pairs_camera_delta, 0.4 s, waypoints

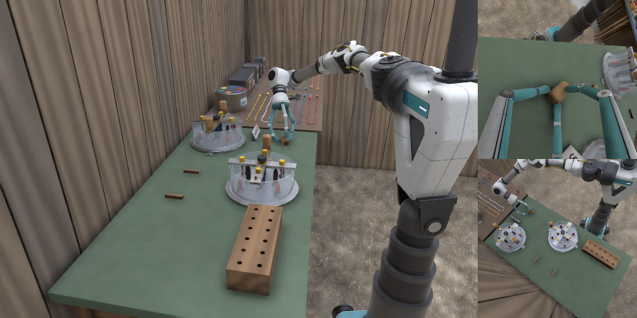R 195 -90 1502, 7 96 -27, -84 -9 -53, 36, tips 0 -25 199, 22 12 199, -21 12 199. Base. Camera 625, -2 -89 -45

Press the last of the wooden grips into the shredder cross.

position x=+0 y=+1 z=+0 grip=-3 thumb thumb_x=+0 thumb_y=+1 thumb_z=+0 index index_x=-1 index_y=-1 index_z=+0 middle middle_x=+3 middle_y=-1 middle_z=-1 | base forward=+0 left=+0 turn_left=+0.0
